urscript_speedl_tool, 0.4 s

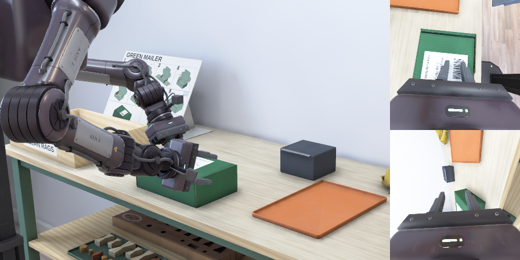R 14 497 1422, 67 34 66, -24 94 -24, 50. L -50 540 1611, 43 79 -43, -71 1 -70, 27. Base. Camera 631, -1 27 96, 100 4 0

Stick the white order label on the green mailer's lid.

speedl(in_tool([0.003, 0.000, 0.002, 0.00, 0.00, 0.00]), a=5) # right
rq_move(140) # right
speedl(in_tool([0.028, 0.001, -0.105, 0.05, 0.00, 0.04]), a=5) # left
rq_move(181) # left
set_base([0.000, 0.000, 0.000])
